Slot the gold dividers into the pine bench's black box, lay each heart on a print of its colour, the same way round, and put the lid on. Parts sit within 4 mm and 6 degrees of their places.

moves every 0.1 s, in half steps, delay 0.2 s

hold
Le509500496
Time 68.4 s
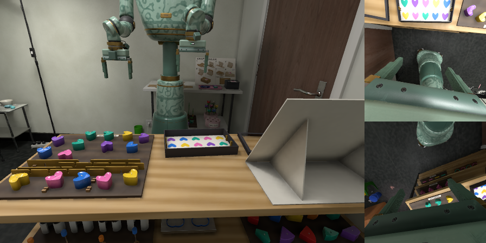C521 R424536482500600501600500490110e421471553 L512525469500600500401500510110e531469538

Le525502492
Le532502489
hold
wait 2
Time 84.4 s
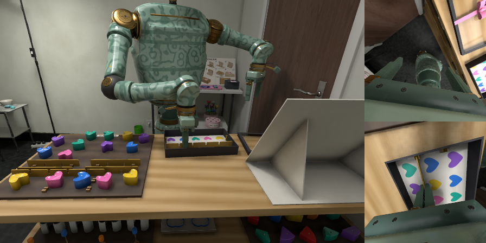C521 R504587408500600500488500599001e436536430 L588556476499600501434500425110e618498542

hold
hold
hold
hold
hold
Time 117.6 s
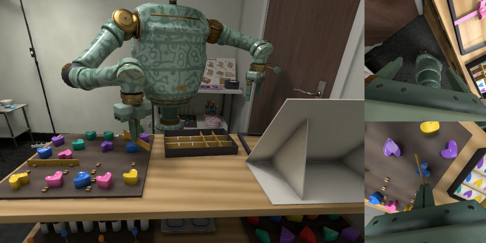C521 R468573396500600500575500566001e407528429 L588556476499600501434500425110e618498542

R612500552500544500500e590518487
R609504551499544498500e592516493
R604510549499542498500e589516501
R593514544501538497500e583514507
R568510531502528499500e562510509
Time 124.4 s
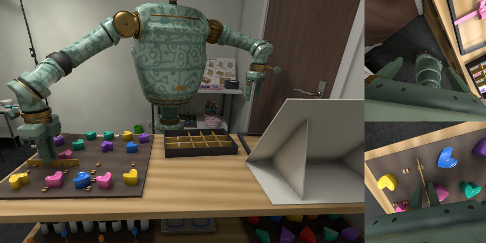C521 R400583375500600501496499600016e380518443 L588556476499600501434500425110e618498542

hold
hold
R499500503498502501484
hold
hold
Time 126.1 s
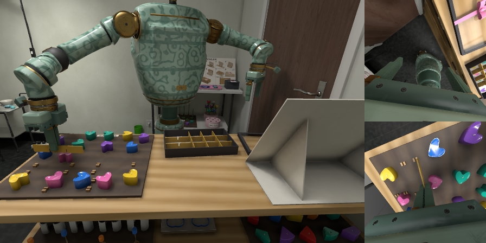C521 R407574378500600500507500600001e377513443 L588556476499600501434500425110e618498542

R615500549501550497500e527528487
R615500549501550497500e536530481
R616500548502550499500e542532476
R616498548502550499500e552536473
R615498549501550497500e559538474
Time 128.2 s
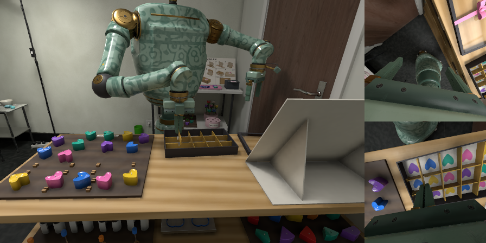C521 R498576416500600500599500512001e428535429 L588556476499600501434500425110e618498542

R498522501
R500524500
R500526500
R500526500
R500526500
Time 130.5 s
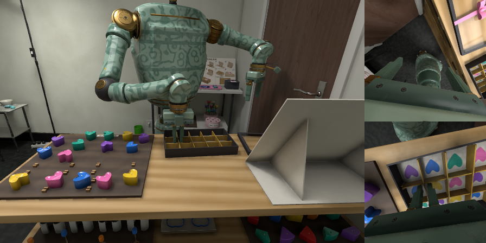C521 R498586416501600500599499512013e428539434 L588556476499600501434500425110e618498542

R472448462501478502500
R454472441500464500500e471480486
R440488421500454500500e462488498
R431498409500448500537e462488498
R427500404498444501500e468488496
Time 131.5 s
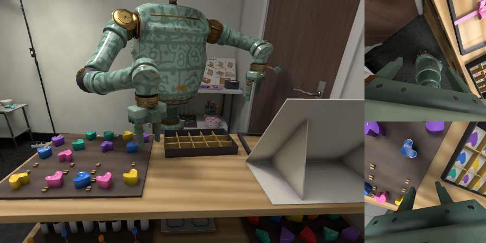C521 R473573383500600501571499571050e416529426 L588556476499600501434500425110e618498542

R434512412498448501500
R439514419498452501500
R457512442496466501500
R474508463496478500500
R489504483
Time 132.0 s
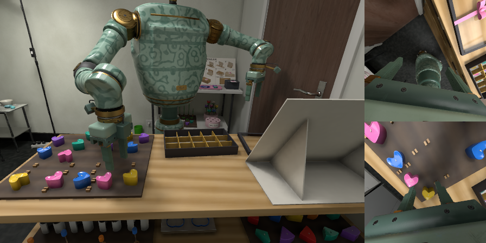C521 R453576357500600502526498597050e419522420 L588556476499600501434500425110e618498542

R496500495498496501500
hold
hold
R501508502
R501518502500502500500
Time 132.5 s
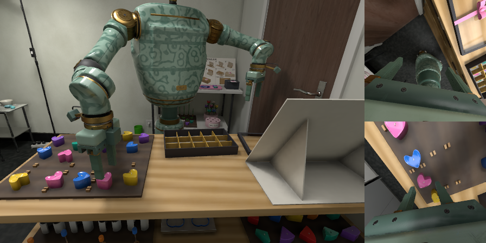C521 R451577354500600500519500598050e419522419 L588556476499600501434500425110e618498542

R500522500
R500520500
R501516502
R501512502
hold
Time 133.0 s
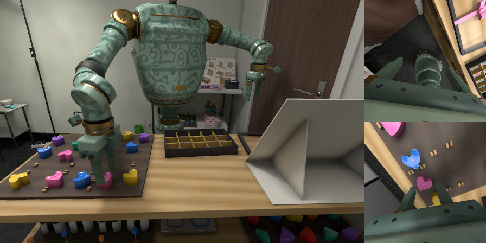C521 R451581354500600500520500598050e420522419 L588556476499600501434500425110e618498542

R498500501
R498498501500500500485
hold
hold
R500500500
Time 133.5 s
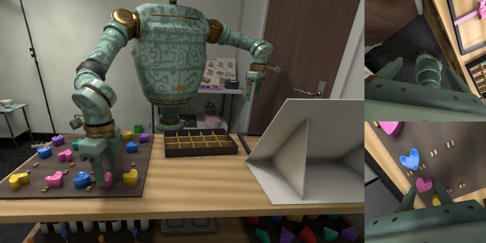C521 R451582354500600500520500598038e421523420 L588556476499600501434500425110e618498542

hold
hold
R500484500
R501466502
R507448506500494500500
R518442512500484500500
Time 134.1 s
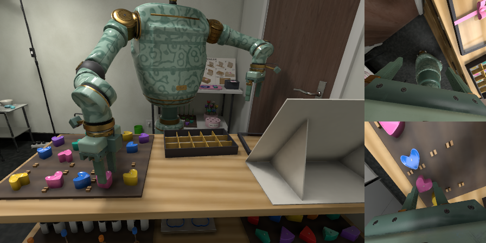C521 R451580354500600500520500598038e421523420 L588556476499600501434500425110e618498542

R542456524500466500500
R568478539500446500500
R590494552500428500500
R601498558500420500500
R607500562500414500500
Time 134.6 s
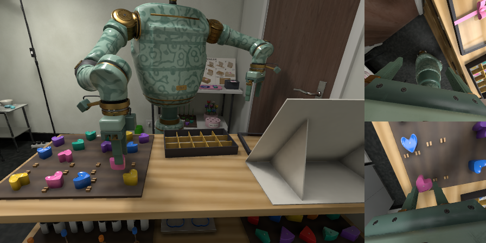C521 R462570361500600500489500599038e420522419 L588556476499600501434500425110e618498542

R607500562500412500500e559520506
R605500563500414500500
R607498562500414500500
R607498562500414500500
R605500561500416500500
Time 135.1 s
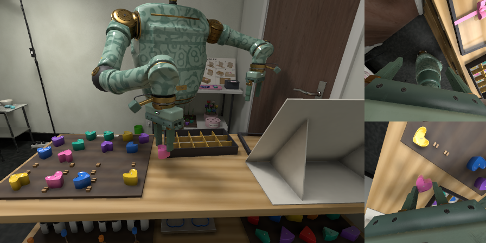C521 R491570377500600500421500561038e433527421 L588556476499600501434500425110e618498542

R606498561500414500500
R604498559500414500500e581500519
R607502562499412498500
R605506561499416498500
R597508558500420500500
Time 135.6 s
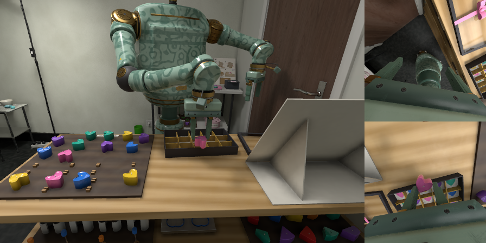C521 R519570393499600500401499485038e453527424 L588556476499600501434500425110e618498542

R587512551500428500500
R564510537499448498500
R537508522499468498500
R517504510
R503500503501496497500
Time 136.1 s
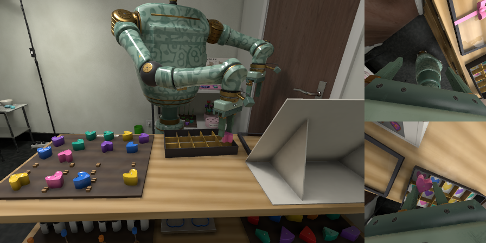C521 R542573407499600500430499428038e474522431 L588556476499600501434500425110e618498542

hold
hold
R500510500
R500524500
R500532500
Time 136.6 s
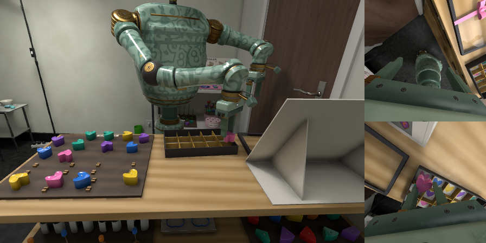C521 R543574407500600500432500427038e475522431 L588556476499600501434500425110e618498542

R500534500
R498528501
R498522501
R500514500
R501508502498500501503
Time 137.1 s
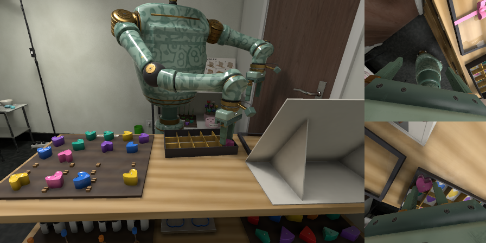C521 R543582407500600500431500427038e475524433 L588556476499600501434500425110e618498542

hold
R498500501500500500500
hold
hold
hold
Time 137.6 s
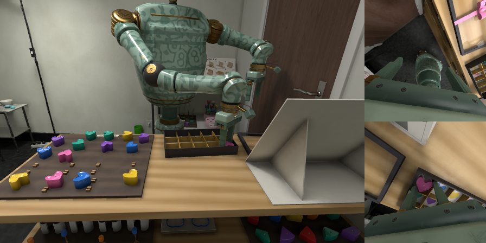C521 R543583407500600500431500427041e475524433 L588556476499600501434500425110e618498542

R500484500
R496466501500504500500
R477454503500514500500
R453452506500530500500
R422468510500552500500
R396486514503570501510
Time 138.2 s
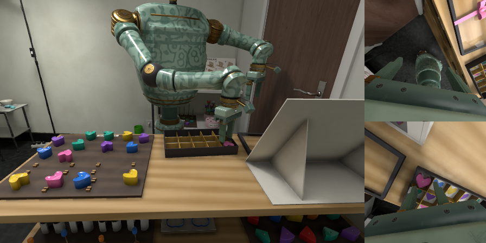C521 R540576407500600500426500432041e470526431 L588556476499600501434500425110e618498542

R377498515503580501500
R372500515503586501500
R369502518503588501500
R369502518503588503500e373504500
R371502518503586503500e374494508
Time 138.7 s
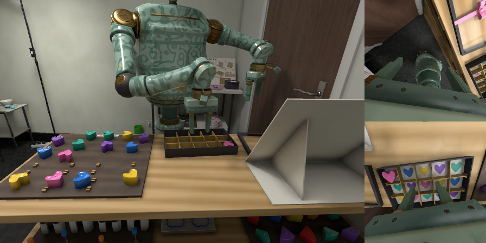C521 R511573411501600499400501494051e439535428 L588556476499600501434500425110e618498542

R371500518503588501500e372484513
R371500518503588501500e370476520
R371502518503586501500e373466528
R371502518503588501500e372454537
R371502518503586501500e375440544
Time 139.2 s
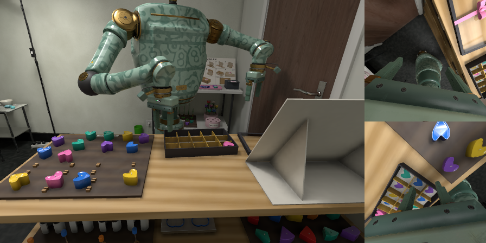C521 R477573415501600500426501567051e404531433 L588556476499600501434500425110e618498542

R371504518503586501500e379424549
R371508518503586501500e388402548
R379512515501582502500e404382539
R395514512501570502500e432360513
R424512509501550502500e462368487
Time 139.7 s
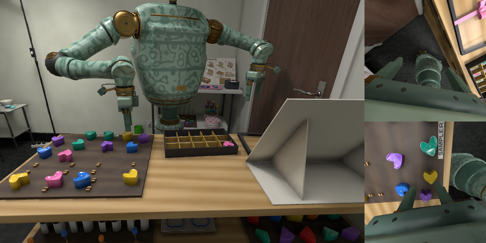C521 R443574420501600500497500600051e373508445 L588556476499600501434500425110e618498542

R453508506502532499500e490400476
R478502505502516499500e500448485
Re503480492
hold
R500500500
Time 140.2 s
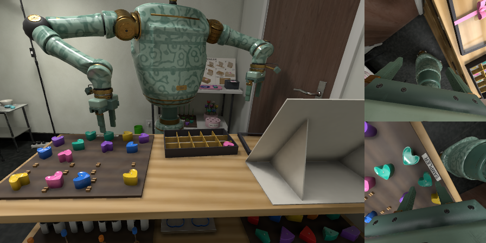C521 R428576421500600500531500595051e369486442 L588556476499600501434500425110e618498542

R500502500
R500508500
R500516500500498500500
R500522500
R500520500
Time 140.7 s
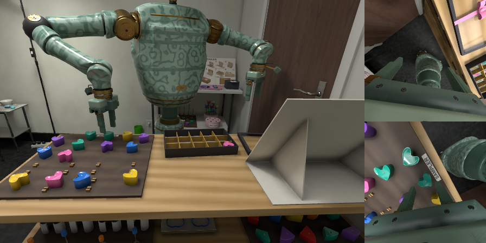C521 R428577421500600500530500595051e368487443 L588556476499600501434500425110e618498542

R500516500
R500510500
R500506500
hold
R500500500500498500500
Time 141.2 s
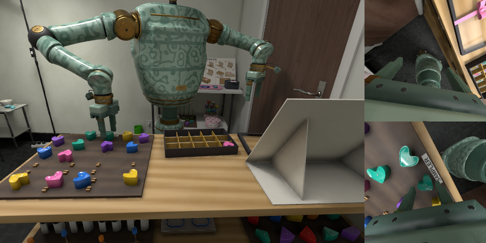C521 R428582421500600500530499596051e368495446 L588556476499600501434500425110e618498542

R501498502500498500485
hold
hold
hold
hold
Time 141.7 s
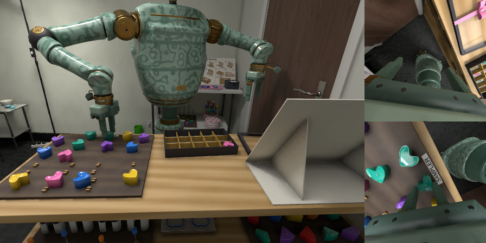C521 R428582421500600500529500596038e368496446 L588556476499600501434500425110e618498542

hold
R500484500
R500466500
R507450497500496500500
R519442494500490500500
R534456488500480500500
R550480486500470500500
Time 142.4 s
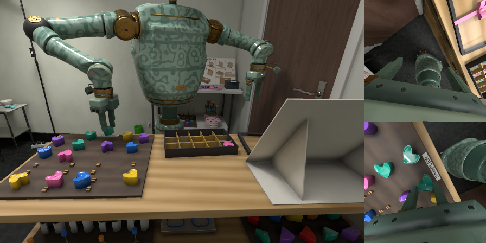C521 R430574421500600500527500596038e368488443 L588556476499600501434500425110e618498542

R564494483500464500500
R588498473500452500500
R612500468500440500500
R623500463498432501500e619600448
R622498461497432499500e624574450
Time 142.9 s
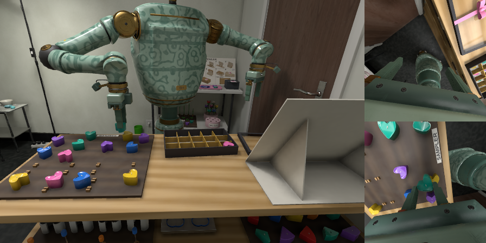C521 R447570415500600501492499600038e377511442 L588556476499600501434500425110e618498542

R623500463497432499500e626554455
R619504465497434499500e625540462
R616508466497436499500e621532475
R600512470497444499500e607524487
R571512478499460498500e576516497
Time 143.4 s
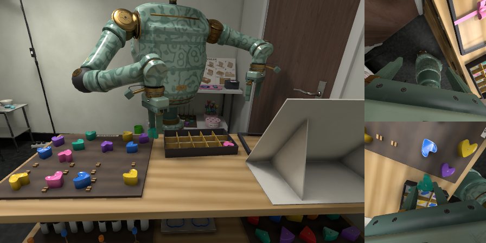C521 R483571405500600501430499572038e417531428 L588556476499600501434500425110e618498542

R543508485499476498500
R519504493499490498500
hold
hold
hold
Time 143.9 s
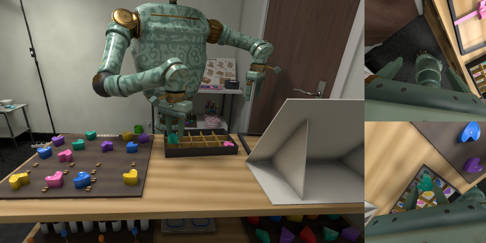C521 R495573402500600501416499555038e429533427 L588556476499600501434500425110e618498542

R498500501498500501500
R498502501
R497510499500498500500
R499522498
R499532498
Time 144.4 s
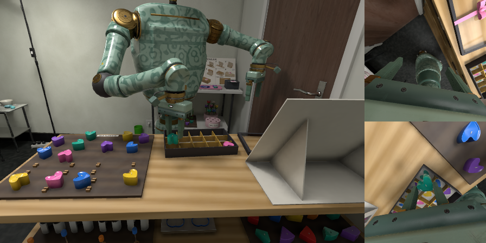C521 R495574402500600500416500555038e429534427 L588556476499600501434500425110e618498542

R500534500
R498528501
R498522501
R500514500
R500506500500500500503
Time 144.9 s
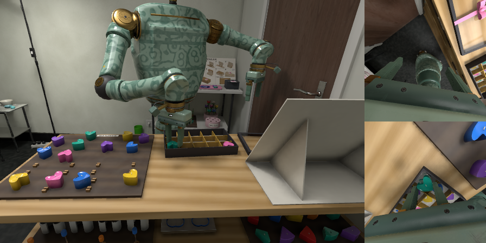C521 R494582401500600500416499554038e430537431 L588556476499600501434500425110e618498542

hold
hold
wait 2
R498484501
R494468502
R482454509500502500500e478488489
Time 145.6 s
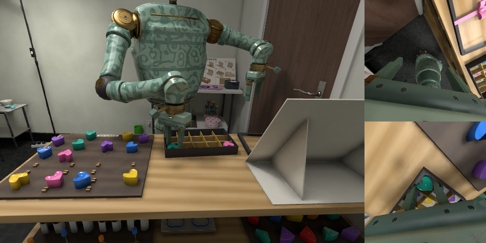C521 R494583401500600500416499554041e430537431 L588556476499600501434500425110e618498542

R462452518500504500500
R437468530500506500500
R414488539500510500510
R404498545502512499500e400488530
R398500548503512501500e395484540
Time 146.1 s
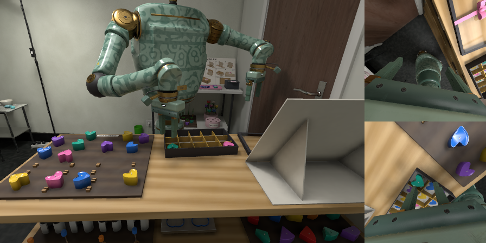C521 R484573406500600500418500557041e415533430 L588556476499600501434500425110e618498542

R397504548503512501500
R400508547501510502500
R404512545501510502500
R412514540500510500500e414458554
R436514528500508500500
